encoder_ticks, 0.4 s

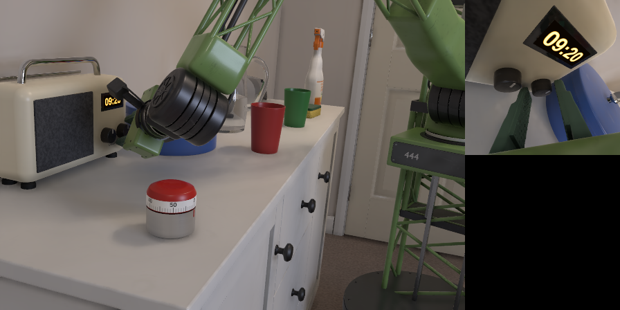R joints 12 52 96 104 -74 -94, 835 -398 52, -25 -90 -36, -56 -16 81, 35. Torso joints 533. Camera 1392 286 255, -76 -59 -26, -62 78 6
2187,2637,3140,3236,1202,980,35,533

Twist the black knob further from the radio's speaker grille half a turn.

2188,2637,3144,3230,1206,982,18,532
